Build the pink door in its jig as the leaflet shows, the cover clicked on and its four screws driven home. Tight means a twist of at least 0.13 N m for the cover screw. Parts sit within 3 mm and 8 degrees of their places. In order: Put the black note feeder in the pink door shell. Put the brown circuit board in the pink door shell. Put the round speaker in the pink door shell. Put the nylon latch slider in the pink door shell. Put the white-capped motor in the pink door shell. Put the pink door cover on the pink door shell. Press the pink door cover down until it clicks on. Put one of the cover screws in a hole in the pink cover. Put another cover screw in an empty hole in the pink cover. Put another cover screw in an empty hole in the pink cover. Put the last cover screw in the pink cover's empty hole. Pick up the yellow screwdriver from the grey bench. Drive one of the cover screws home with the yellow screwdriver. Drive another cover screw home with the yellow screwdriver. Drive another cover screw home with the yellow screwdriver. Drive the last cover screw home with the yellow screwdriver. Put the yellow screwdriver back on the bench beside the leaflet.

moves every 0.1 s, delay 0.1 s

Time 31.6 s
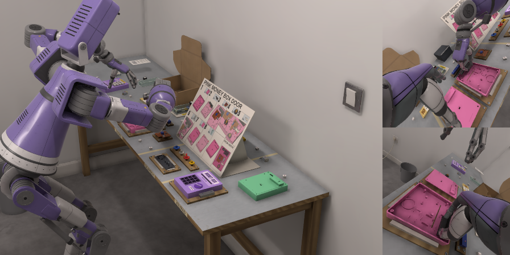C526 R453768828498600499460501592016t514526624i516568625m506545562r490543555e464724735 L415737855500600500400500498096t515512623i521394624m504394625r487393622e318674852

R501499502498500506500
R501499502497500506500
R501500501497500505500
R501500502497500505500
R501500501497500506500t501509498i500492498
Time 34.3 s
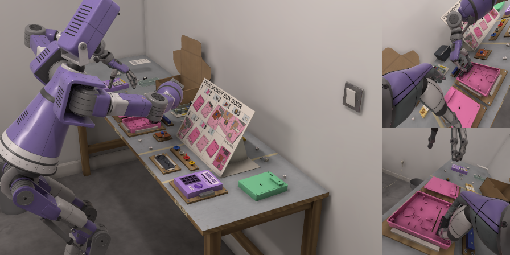C526 R453769830474596489458499591016t514526624i515568625m506545562r490543555e462716743 L415738855500600500400500498096t515512623i521394624m504394625r487393622e318674852

R500505500e501498500
R500506500e500499500
R500504500
R500500500
hold
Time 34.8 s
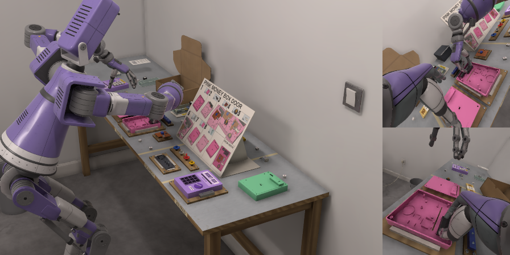C526 R453770830474596490458499591016t515526624i515568625m506545562r490543555e462714744 L415737855500600500400500498096t515512623i521394624m504394625r487393622e318674852

hold
hold
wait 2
R500501500
R500503500
R501504500
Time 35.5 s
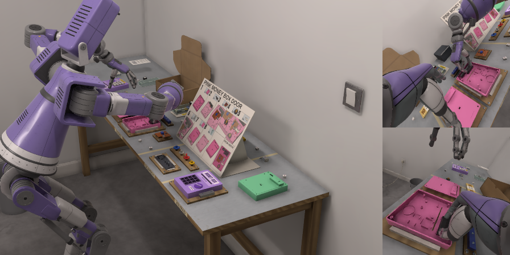C526 R453770830474596490458498591016t515526624i515568625m506545562r490543555e462715744 L415737855500600500400500498096t515512623i521394624m504394625r487393622e318674852

R500500500
Rt499509498
hold
hold
hold
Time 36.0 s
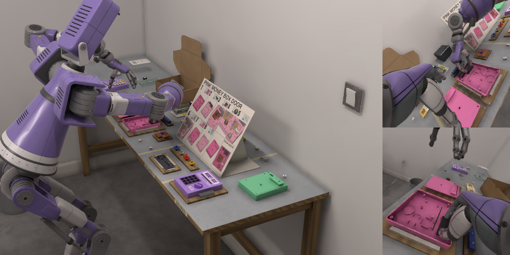C526 R453770830474596490458499591016t514526624i515568625m506545562r490543555e462715744 L415737855500600500400500498096t515512623i521394624m504394625r487393622e318674852

hold
Rt499507499i501492499
Rt500502500i501497500
Rt500499500i500501500
Rt500499500
Rt500498500i500502500
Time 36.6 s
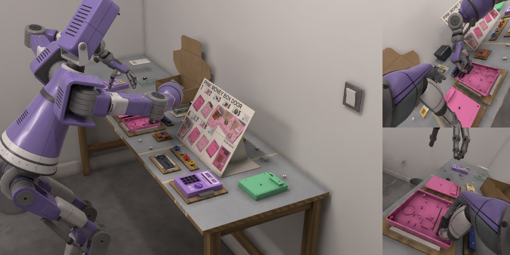C526 R453770830474596490458499591018t515525624i515570626m506545562r490543555e462715744 L415737855500600500400500498096t515512623i521394624m504394625r487393622e318674852

Ri500501500
hold
Rt500498500
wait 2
Rm500499503r500499503
Rm500498507r500499505
Rm500498507r500499505
R500499499m500499507r500499506
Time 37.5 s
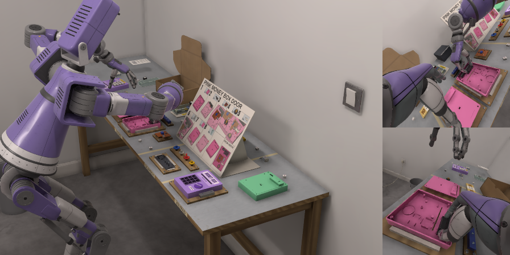C526 R453770830474596490458498591020t515522624i515571626m506544567r490542559e462715744 L415737855500600500400500498096t515512623i521394624m504394625r487393622e318674852

R500491499500501499500m500500502r500499505
R501483499500502498500m500500502r500499504
R500481498500507496500m500500502
R499482496501512493500r500500501
R498482494501518490500m500500502
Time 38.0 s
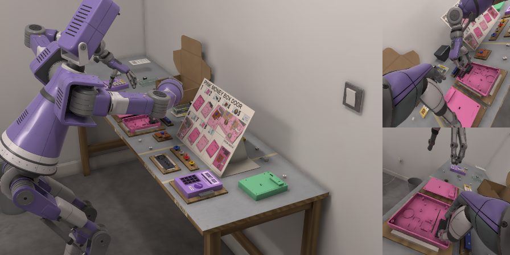C526 R453764830478597491464500593020t515522624i515571626m506543572r490540565e467710738 L415738855500600500400500498096t515512623i521394624m504394625r487393622e318674852

R497481492502521489500m500501502
R496482492502521489500e513465484
R496484493502520489500e508466491
R497488496501515492500
R498492497501510495500
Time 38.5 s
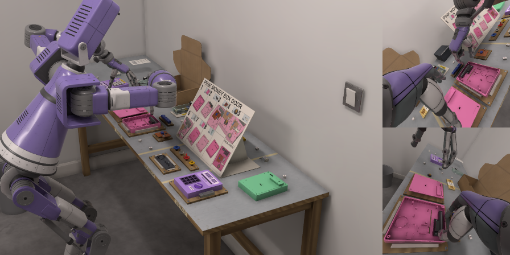C526 R452756826496600499497501600020t515522624i515571626m507544574r490540566e473696731 L415737855500600500400500498096t515512623i521394624m504394625r487393622e318674852

R499495499501506497500
hold
hold
hold
R500500500 B498502500
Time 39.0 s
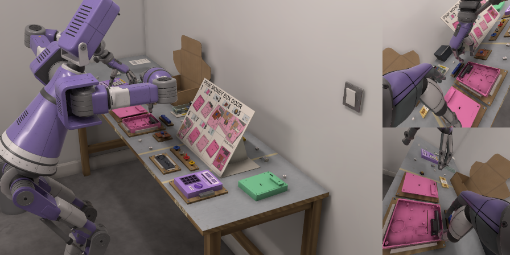C526 R452753826501600501506499600020t515522624i515571626m507544574r490540566e473693730 L415737855500600500400500498096t515512623i521394624m504394625r487393622e318674852

B494509500
B488518500
B483524500
B481526500
B484523500
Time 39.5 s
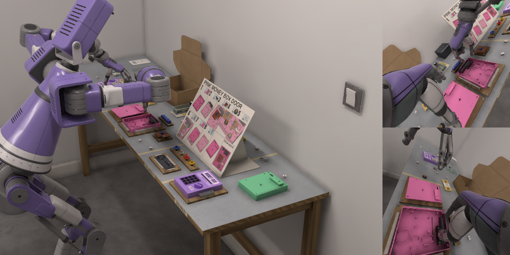C526 R442753831501600500506499600020t515522624i515571626m507544574r490540566e464693736 L405738861500600500400500498096t515512623i521394624m504394625r487393622e308674857

B489516499
hold
hold
hold
hold
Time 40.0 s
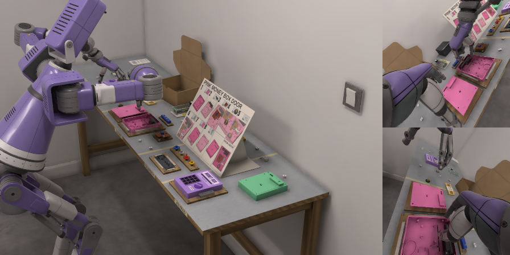C526 R438753833501600501507499600020t515522624i515571626m507544574r490540566e459693738 L401737863500600500400500498096t515512623i521394624m504394625r487393622e304674860

hold
hold
hold
R501500499500501500500t500501500i500499500
R506501493500506500500
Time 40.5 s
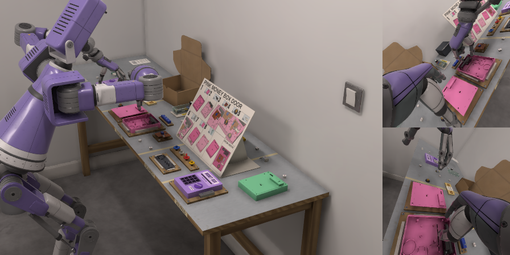C526 R438753833501600501507499600020t515523624i515571626m507544574r490540566e459693738 L401737863500600500400500498096t515512623i521394624m504394625r487393622e304674860

R513503484500512500500t501505499i501494499m500500499r500500499
R520506474500519500500t500502500i500497500m499500500r500500501
R526507468500524500500t500502500i500498500
R529508465500527501500t500505499i500495499m500500499r500500499e507505473
R530508464500528501500t500499500i500499500m501500500r500499500e506503473
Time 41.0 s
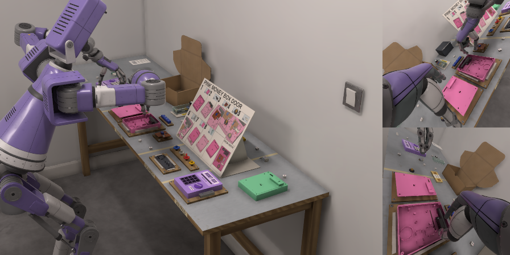C526 R449756820500600501541499591014t515527624i516567625m506544574r490540566e463695726 L401737863500600500400500498096t515512623i521394624m504394625r487393622e304674860

R530508463499528500500t500503499i500496499m500500499r500500499e505504474
R530508463499528500500t500499501i499502501m500500501r500500501e503506477
R528508465500527500500t500502500i500498500r500501500e502505479
R525507469500524500500t501506499i501494499m500500498r500501498
R520506475499519500500t500499500i500501500m500500501r500500501
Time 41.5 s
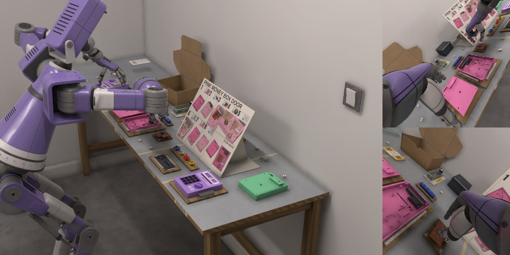C526 R464760801500600501580500560009t515529624i516563625m506543573r490541565e465698713 L401737863500600500400500498096t515512623i521394624m504394625r487393622e304674860

R514503484499513500500m500500501r500499501
R507501492
R502500498500502500500
R500500500
hold
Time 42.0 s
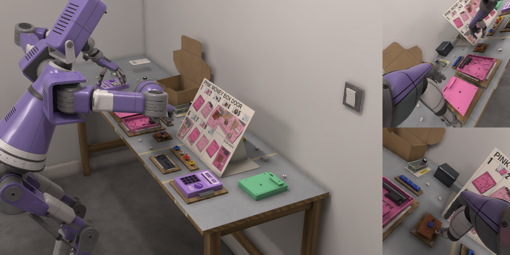C526 R468761796500600500587500550013t515527624i515566625m506543574r490540566e465699711 L401737863500600500400500498096t515512623i521394624m504394625r487393622e304674860

R499502501
R496508506
R493515511
R494520511
R496521508e498509511
